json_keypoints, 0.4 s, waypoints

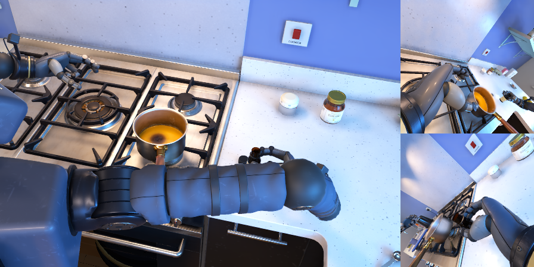R 357 -568 99, 40 91 -10, 91 -40 -4, 27, tips 15 24 124, 24 64 125, 6 68 125, -10 43 56, -22 42 51. L 569 -105 236, -41 -85 -35, -90 44 -2, 75, tips 15 -2 124, 23 -92 125, 6 -92 125, -10 -40 66, -21 -39 59. Camera -414 -303 952, 71 -10 -69, -9 -99 4
{"right": {"points": [309.6, -677.6, 110.7, 335.6, -558.6, 100.1, 379.0, -577.7, 98.1], "thumb": [15.1, 23.9, 124.3], "index": [24.1, 64.5, 125.2], "middle": [5.7, 68.3, 125.2], "ring": [-10.0, 43.4, 55.6], "little": [-21.9, 42.1, 50.6]}, "left": {"points": [617.4, -3.8, 277.3, 526.1, -84.3, 234.7, 611.2, -126.2, 236.9], "thumb": [14.9, -2.0, 124.3], "index": [23.2, -92.1, 125.4], "middle": [6.5, -91.6, 125.1], "ring": [-9.9, -40.4, 66.2], "little": [-21.3, -38.9, 59.4]}}

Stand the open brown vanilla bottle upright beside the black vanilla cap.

{"right": {"points": [300.0, -693.1, 74.9, 332.7, -577.0, 64.0, 362.9, -590.3, 62.6], "thumb": [17.5, 44.8, 118.3], "index": [22.7, 55.0, 122.5], "middle": [5.4, 57.6, 121.4], "ring": [-10.1, 43.6, 55.5], "little": [-21.2, 41.3, 51.0]}, "left": {"points": [617.4, -3.4, 277.3, 526.0, -83.9, 234.8, 611.3, -125.9, 237.0], "thumb": [14.8, -2.1, 124.3], "index": [23.3, -91.9, 125.5], "middle": [6.4, -91.8, 125.2], "ring": [-9.9, -40.4, 66.3], "little": [-21.1, -39.0, 59.4]}}
